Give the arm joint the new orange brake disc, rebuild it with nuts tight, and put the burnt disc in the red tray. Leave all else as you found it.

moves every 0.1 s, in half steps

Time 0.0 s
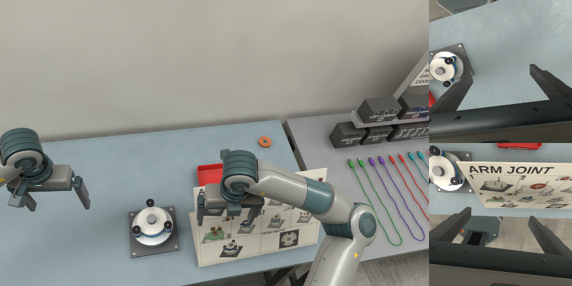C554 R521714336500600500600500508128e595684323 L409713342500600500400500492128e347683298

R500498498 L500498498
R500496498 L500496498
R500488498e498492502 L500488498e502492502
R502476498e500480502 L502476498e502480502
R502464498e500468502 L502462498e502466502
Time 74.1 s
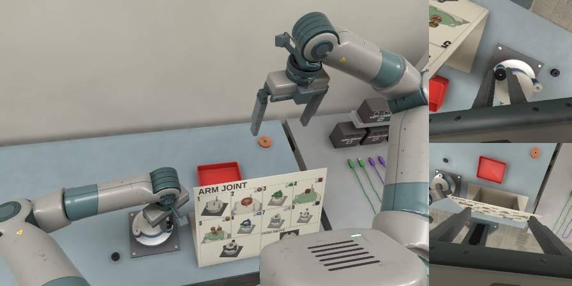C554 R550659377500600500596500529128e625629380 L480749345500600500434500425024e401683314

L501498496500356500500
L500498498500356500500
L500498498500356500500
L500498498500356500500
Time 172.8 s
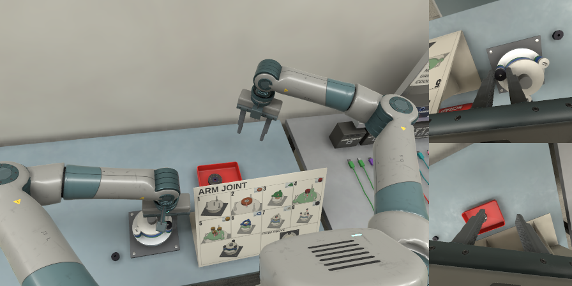C554 R546719417500600500594500466069e624652383 L480749345500600500400500490025e402656323

L500496498500554500500
hold
hold
hold
hold
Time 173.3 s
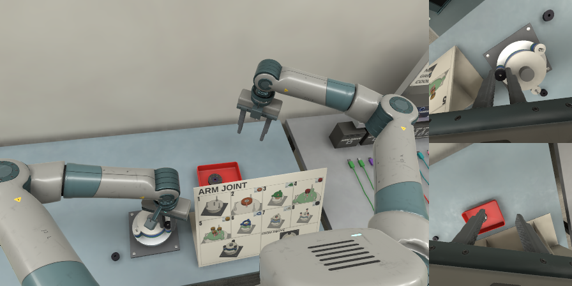C554 R546719417500600500594500466069e624652383 L480749345500600500403500524023e403655323

hold
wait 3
L500496498500548500500e503484505
L500496498500590500500
L500496498500590500500
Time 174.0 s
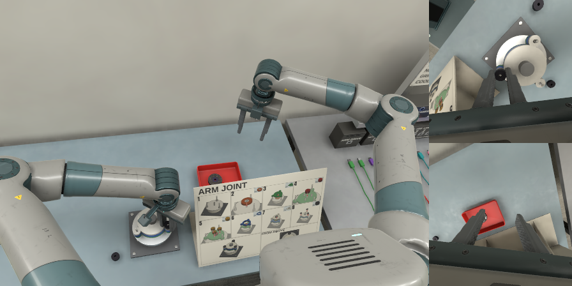C554 R546719417500600500594500466069e624651383 L480749345500600500414500551023e403653324

hold
hold
hold
L498496498500506500500
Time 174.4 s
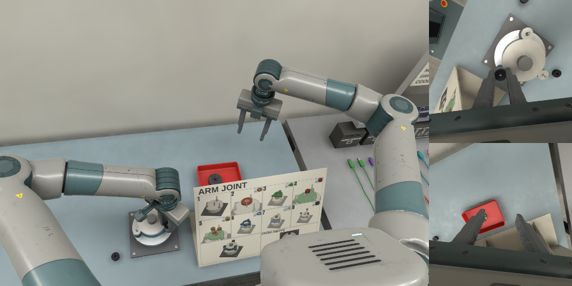C554 R546719417500600500594500466069e624651383 L480749345500600500421500562023e403652324

hold
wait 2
L500496498502504500515
hold
hold
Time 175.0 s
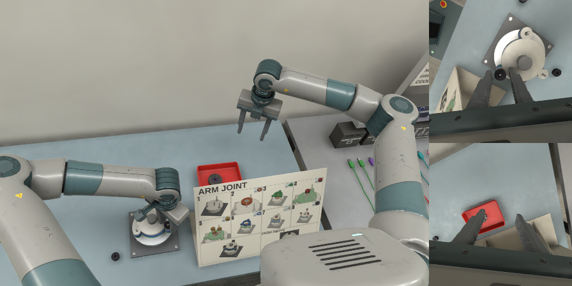C554 R546719417500600500594500466069e624651383 L480749345500600500422500563038e403652324

L499498496500502500500
L498492498500496500500
L500476498500482500500
Re498502502 L500450498500460500500e496470497
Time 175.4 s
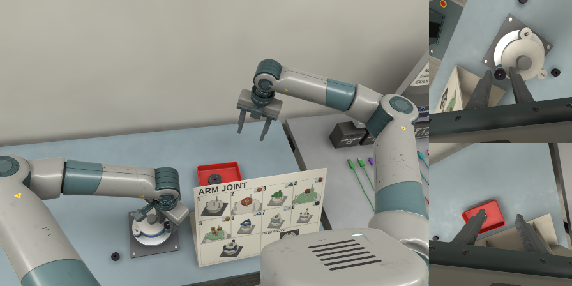C554 R546719417500600500594500466069e624651383 L480748345500600500421500561038e403651324

L500418498500434500500e493450493
L494398497500410500500
L487396492500394500500
L469420482500388500500
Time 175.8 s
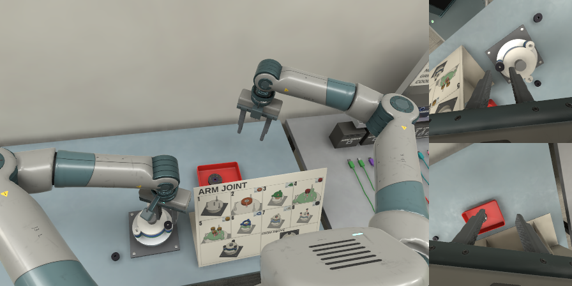C554 R546719417500600500594500466069e624651383 L479733345500600501402500518038e401642322

L444458472500386500500e453480445
L418500461498384500506e431504421
L397536453498384500500e418530400
L383558447500384500500e417548386
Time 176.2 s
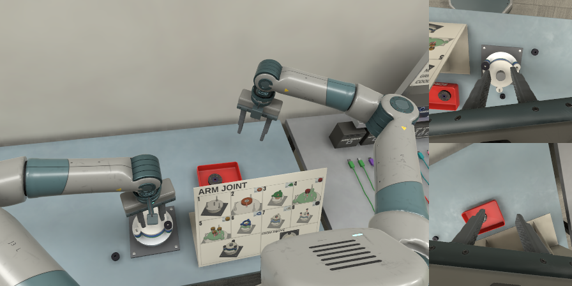C554 R546719417500600500594500466069e624651383 L467730340500600500412500452044e391641309

L378570442500384500500
L382578443500380500500
L393594449500372500500e446562383
L414608460500370502500e465564413
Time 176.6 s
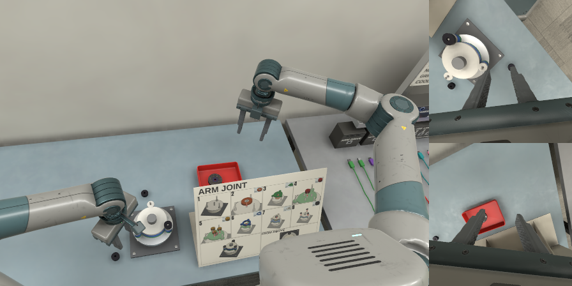C554 R545719417500600500594500466069e624651383 L447743330501600500466500406044e378652287

L442614473500376502500e483568446
L466602484500400502500e496562475
L487578492502436500500
L497550495502468500500
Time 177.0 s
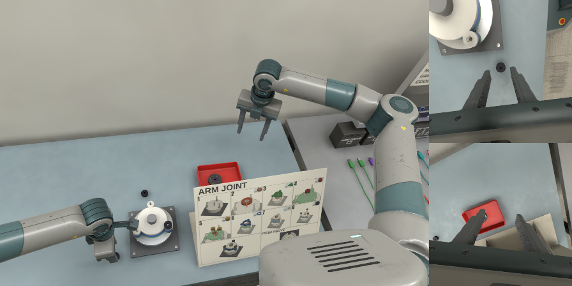C554 R545719417500600500594500466069e624651383 L439761327500600499527499404044e376662280

hold
hold
L502500498
hold
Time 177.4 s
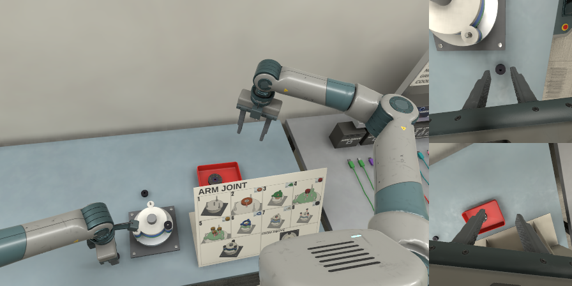C554 R546719417500600500594500466069e624651383 L439765327500600500532500405044e376664280

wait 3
L502500498
hold
hold
L502498500
hold
hold
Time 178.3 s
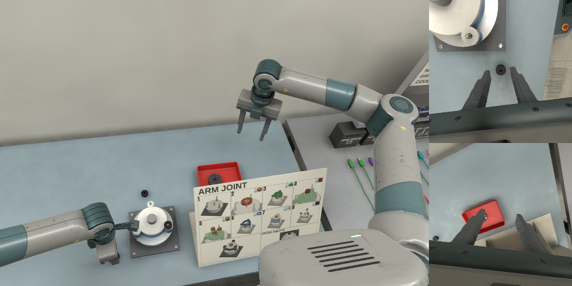C554 R546719417500600500594500466069e624651383 L439765327500600500532500405044e376664280

L502514498
L500530498
L501542496
L500542498
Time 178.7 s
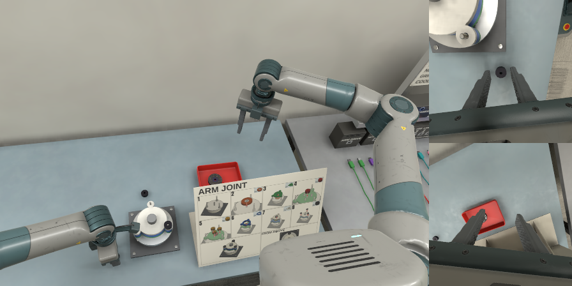C554 R546719417500600500594500466069e624651383 L439770327500600500532500405044e377667281

L500530498
hold
hold
hold
hold
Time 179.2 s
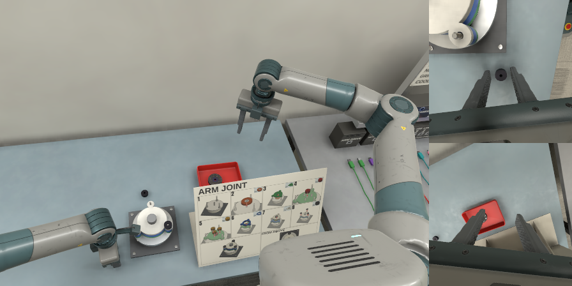C554 R546719417500600500594500466069e624651383 L439773327500600500532500405044e377669281

L502498498500500500460
L502498498500500500460
L502498498500500500467
hold
L500490498500488500500
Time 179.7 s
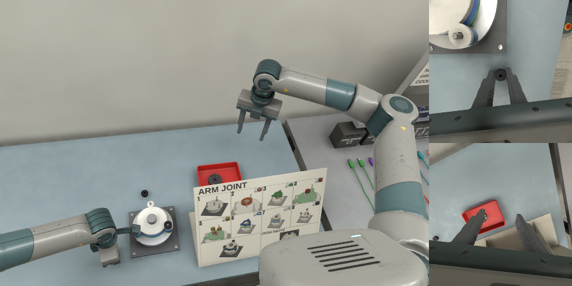C554 R546719417500600500594500466069e624651383 L439773327500600500532500405025e377669281

L500478498500466500500
L500458498500434500500e497488493
L502438498500402500500e494482489
L502422498500380502500e490478486
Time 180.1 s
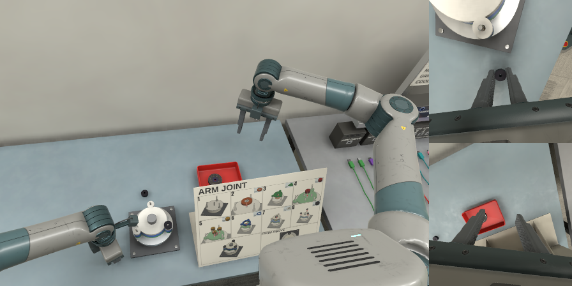C554 R545719417500600500594500466069e624651383 L439767327500600500561500420025e376667279

L502416498500368500500e491480482
L502416498500364500500e494480487
L504418501500362500500e495482491
L511428506500364500500e501486506
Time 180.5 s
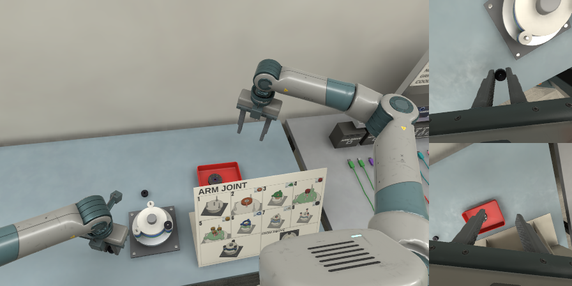C554 R546719417500600500594500466069e624651383 L439753327500600500599500487025e375663276

L522442514500366500500e508496524
L534460524498368500500e515518539
L547476535498368500500e528560550
L556488542500368500500e537588555
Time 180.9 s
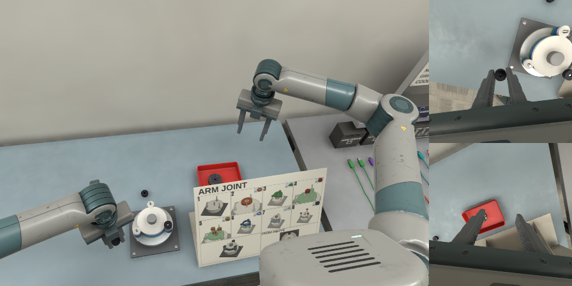C554 R546719417500600500594500466069e624651383 L443745330500600500584500554025e377666281

L561496545500368500500e544586563
L559498543500376500500
L551500535500396500500
L538500525502424502500
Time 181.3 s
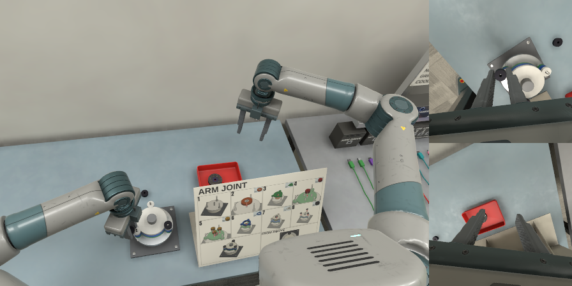C554 R546719417500600500594500466069e624651383 L454745339500600500517500599025e383678291

L522500512502456502500
hold
L502498500
hold
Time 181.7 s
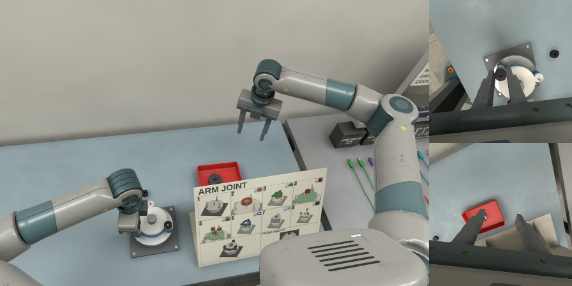C554 R546719417500600500594500466069e624651383 L456745340499600500498500600025e386680294

hold
L500498498500498498500
L500498498500488500500
L500502498500482500500
L500506498
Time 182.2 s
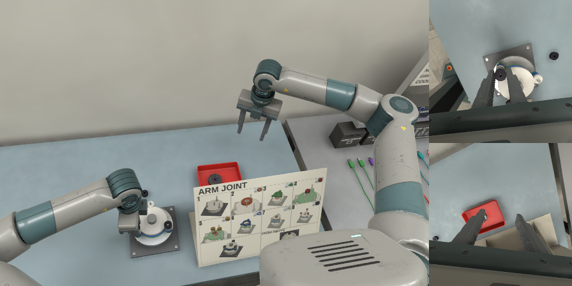C554 R546719417500600500594500466069e624651383 L456745340500600500493500600025e386680294

L500510498
L500512498
L500512498
L500512498
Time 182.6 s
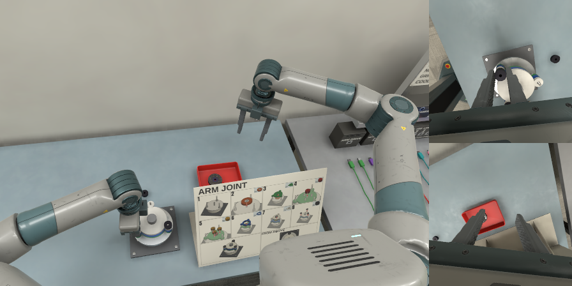C554 R546719417500600500594500466069e624651383 L456747340500600500490500599025e386682293

L500510498
L500506498
L500498498
hold
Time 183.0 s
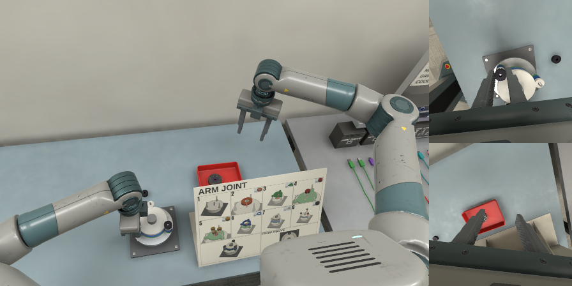C554 R546719417500600500594500466069e624651383 L456748340500600500490500599025e386682293

hold
hold
hold
hold
L500498498500546500500
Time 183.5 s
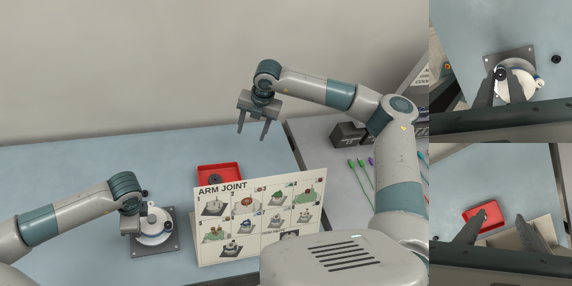C554 R546719417500600500594500466069e624651383 L456748340500600500491500600025e386682293

L500498498500594500500
L500500498500630500500
L500500498500640500500e496474510
L500500498500644500500
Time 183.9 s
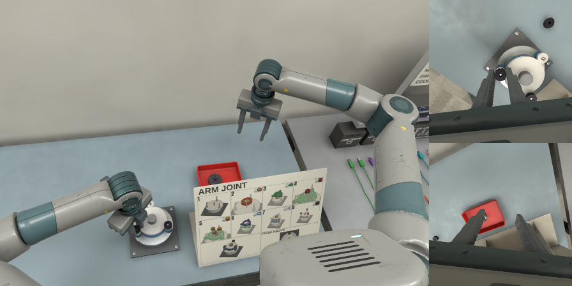C554 R546719417500600500594500466069e624651383 L456748340500600500560500580025e385680294

L500500498500644500500
L500500498500644500500e498474510
L500500498500644500500
L500500498500644500500
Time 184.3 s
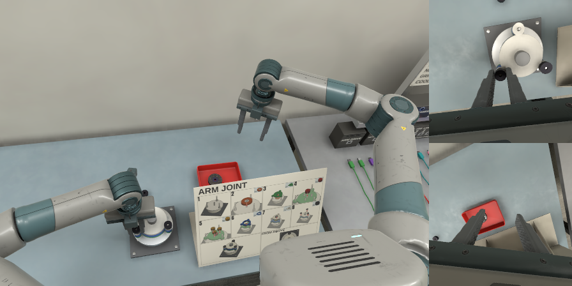C554 R546719417500600500594500466069e624651383 L456748340500600500598500518025e385675295

L500500498500644500500
L500500498500644500500e500476510
L500500498500644500500
L500500498500644500500
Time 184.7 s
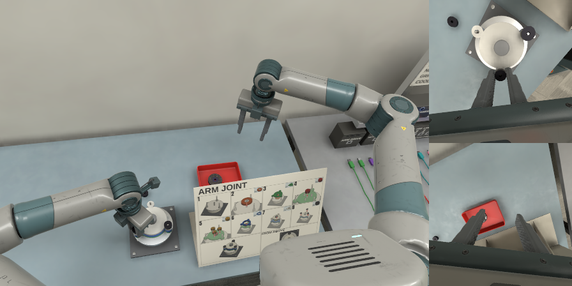C554 R546719417500600500594500466069e624651383 L456748340500600500571500430025e384671296

L500500498500644500500e500476510
L500500498500644500500
L500500498500644500500
L500500498500644500500e502478511
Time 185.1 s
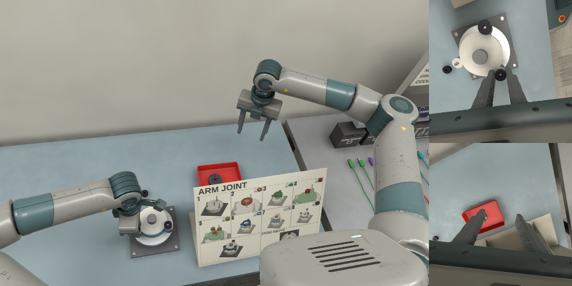C554 R546719417500600500594500466069e624651383 L456748340500600500504500400025e384667297

L500502498500646500500
L500502498500646500500
L500502498500644500500e504474513
L500502498500644500500
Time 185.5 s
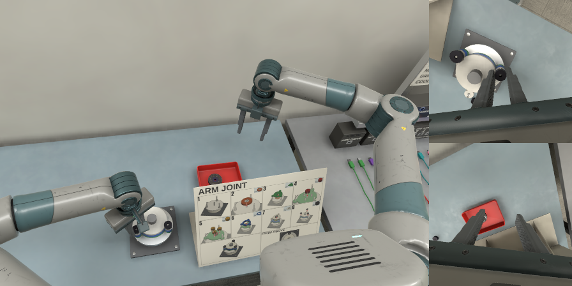C554 R546719417500600500594500466069e624651383 L456748340500600500420500440025e384663299

L500502498500644500500
L500502498500644500500
L500502498500644500500e504480511
L500502498500642500500
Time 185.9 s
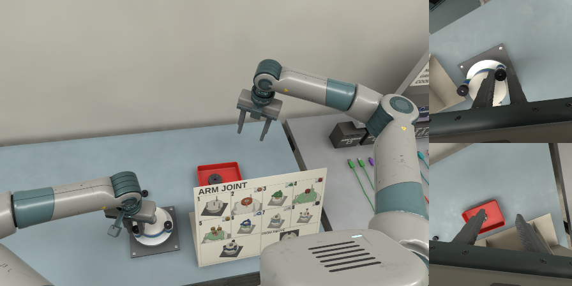C554 R546719417500600500594500466069e624651383 L456748340500600500402500521025e385659300

L500502498500606500500
L500502498500556500515
L500502498500484500512
L500500498500422500500e500514498
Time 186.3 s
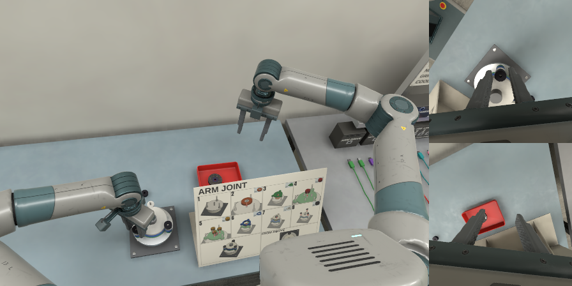C554 R546719417500600500594500466069e624651383 L456749340500600500410500544037e385657301

L502498498500380500500
L502496498502362500500e499516496
L502498498502356500500
L500498498500356500500
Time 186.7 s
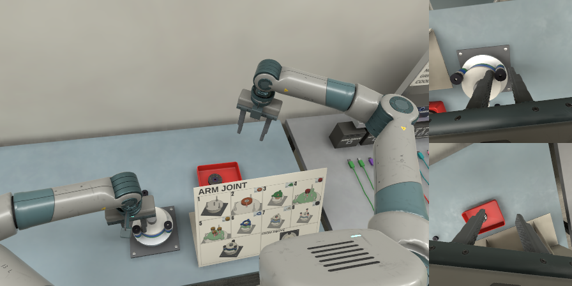C554 R546719417500600500594500466069e624651383 L456749340500600500406500466037e385660300

L500498498500356500500
L500498498500356500500e499522494
L500498498500356500500
L502498498500356500500
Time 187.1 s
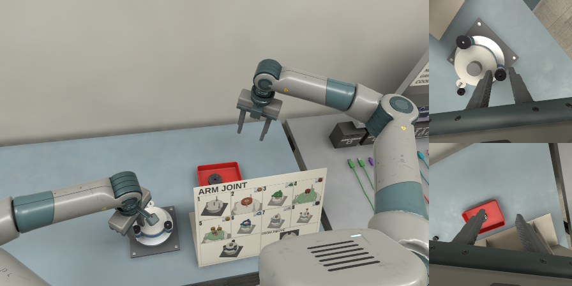C554 R546719417500600500594500466069e624651383 L456749340500600500464500407037e384664299

L500498498500356500500
L500500498500356500500e501522494
L500498498502356500500
L500498498502356500500
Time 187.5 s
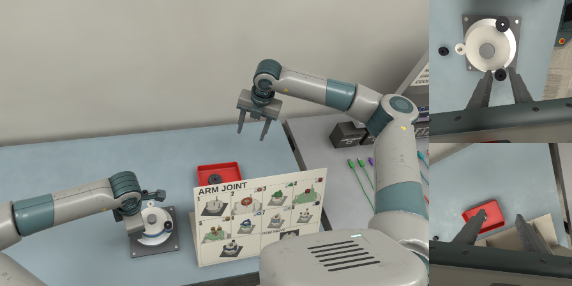C554 R546719417500600500594500466069e624651383 L456749340500600500546500411037e384669297

L502498498502356500500
L502500498500356500500e503522496
L500500498500356500500
L500498498500356500500
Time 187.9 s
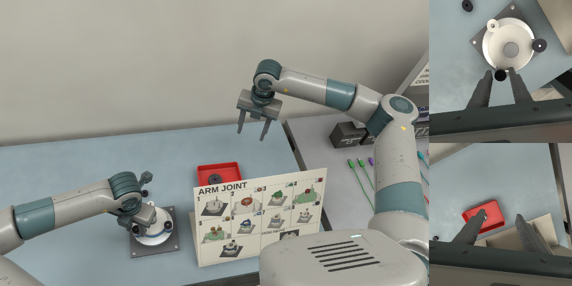C554 R546719417500600500594500466069e624651383 L456749340500600500594500467037e385673296

L500498498500356500500
L500498498500356500500e507524497
L500498498500356500500
L500498498500356500500
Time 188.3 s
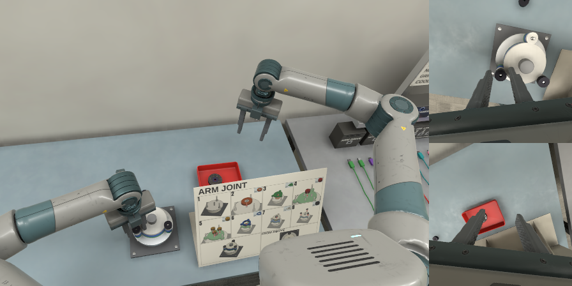C554 R546719417500600500594500466069e624651383 L456749340500600500581500558037e385677294

L502498498500356500500e507524497
L500498498500356502500
L502498498500356502500
L500500498500386500500
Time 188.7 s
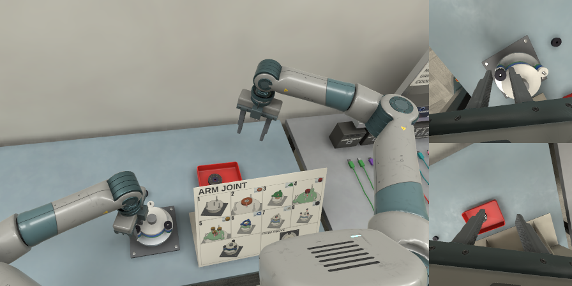C554 R546719417500600500594500466069e624651383 L456748340500600500510500600037e386681293

L500498498500432500500
L500498498500472500500
hold
hold
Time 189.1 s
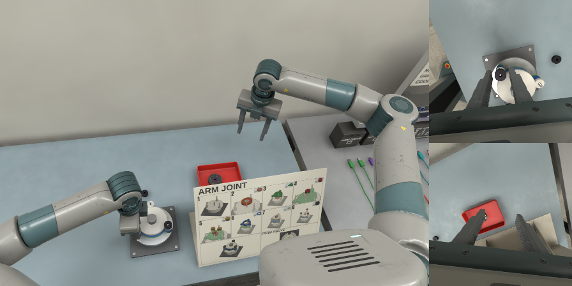C554 R546719417500600500594500466069e624651383 L456748340500600500489500599037e386683292

hold
L500498498500548500463e501486508
L500498498500596500500
L500498498500630500500
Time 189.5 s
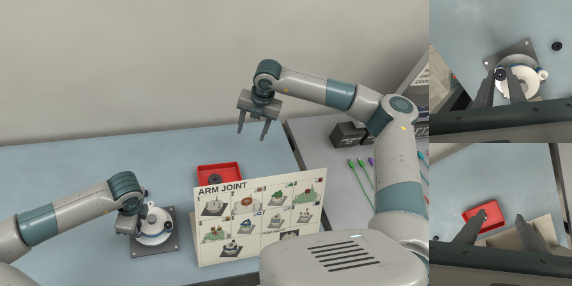C554 R546719417500600500594500466069e624651383 L456749340500600500512500599025e386682293

L500498498500640500500e496474510
L500498498500642500500
L500496498500644500500
L500496498500644500500e496472510
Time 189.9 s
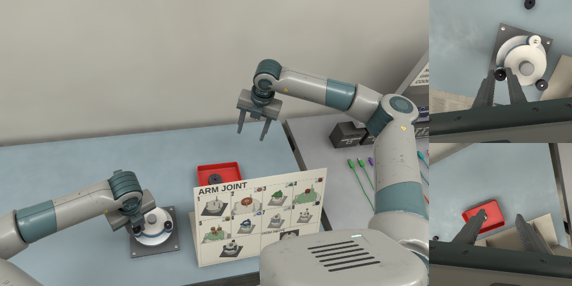C554 R546719417500600500594500466069e624651383 L456749340500600500588500548024e385678294

L500496498500644500500
L500496498500644500500
L500496498500644500500e498474510
L500496498500644498500
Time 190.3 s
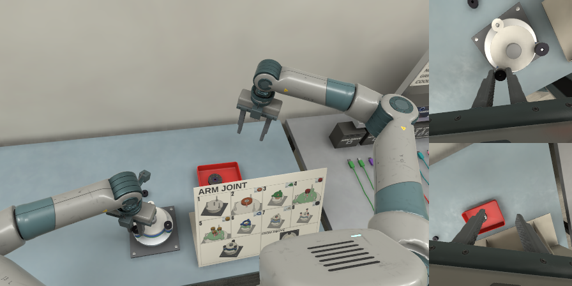C554 R546719417500600500594500466069e624651383 L456749340500600500594500465024e385673296

L502496498500644500500
L502496498500644500500e500476510
L502496498500646500500
L502498498500646500500
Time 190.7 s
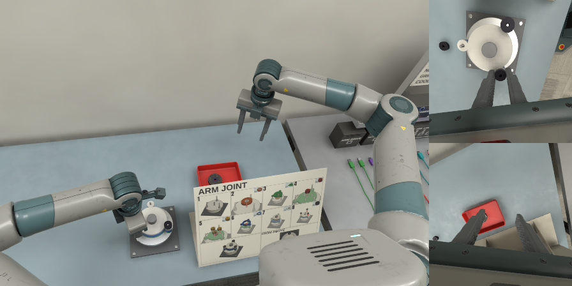C554 R545719417500600500594500466069e624651383 L456749340500600500535500406024e384669297

L500498498500644500500e502474511
L500498498500644500500
L500498498500644500500
L500498498500644500500
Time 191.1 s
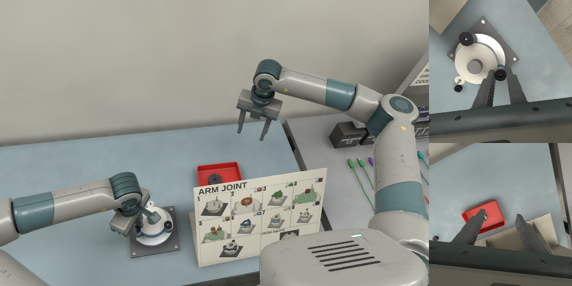C554 R546719417500600500594500466069e624651383 L456749340500600500462500408024e384665298

L500498498500644500500e502474511
L500498498500644500500
L502498498500644500500
L500498498500644500500
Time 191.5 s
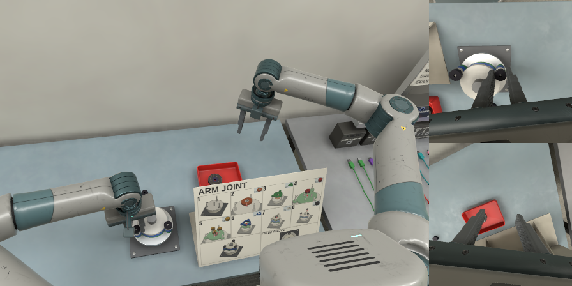C554 R546719417500600500594500466069e624651383 L456749340500600500402500478024e384661299

L500498498500644500500e506474513
L500498498500642500500
L500498498500606500500
L500498498500556500514
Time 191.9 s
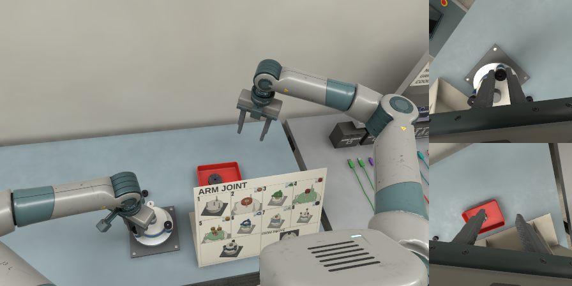C554 R546719417500600500594500466069e624651383 L456749340500600500411500546024e385657301

L500498498500484500513
L500498498500422500500
L500498498500380500500
L500498498500362500500e501520496
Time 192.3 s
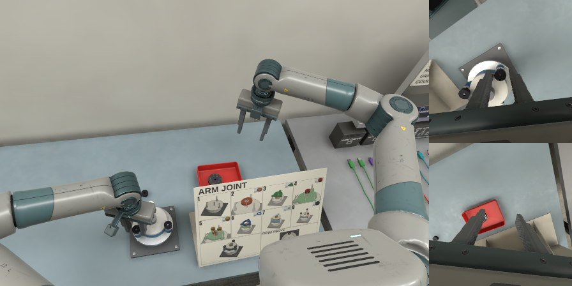C554 R546719417500600500594500466069e624651383 L456749340500600500400500508037e385659300

L502498498500356500500
L502498498500356500500
L502498498500356500500
L500498498500356500500e503522496
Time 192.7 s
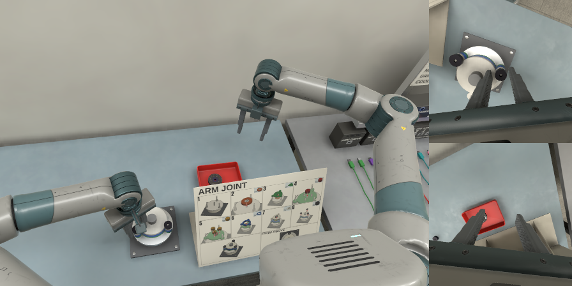C554 R546719417500600500594500466069e624651383 L456749340500600500428500430037e384663299

L500498498500356500500
L500498498500356500500
L500500498500356500500
L500500498500356500500e501524494
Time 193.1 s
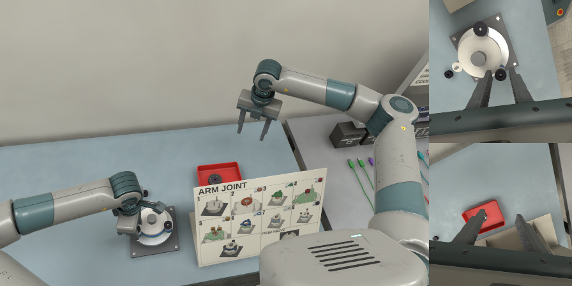C554 R546719417500600500594500466069e624651383 L456749340500600500506500400037e384667298

L500498498500356500500
L500498498500356500500
L500498498500356500500e503524494
L500500498500356500500
